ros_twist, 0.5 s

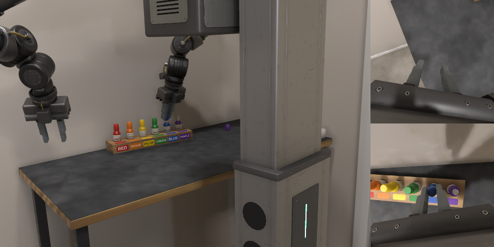R 581 -242 102, 36 2 -93, 6 -100 0, 18. L 450 274 148, 29 -24 -93, -63 -78 0, 38. Base. Camera -593 719 425, 72 -65 -23, -68 -74 -4

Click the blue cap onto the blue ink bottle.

right_twist: {linear: {x: 0.000, y: 0.000, z: -0.018}, angular: {x: 0.00, y: 0.00, z: 0.00}}
right_gripper: {position: 0.000}
left_twist: {linear: {x: 0.000, y: 0.000, z: 0.000}, angular: {x: 0.00, y: 0.00, z: 0.00}}
left_gripper: {position: 0.038}
cmd_vel: {linear: {x: 0.000, y: 0.000}, angular: {z: 0.000}}
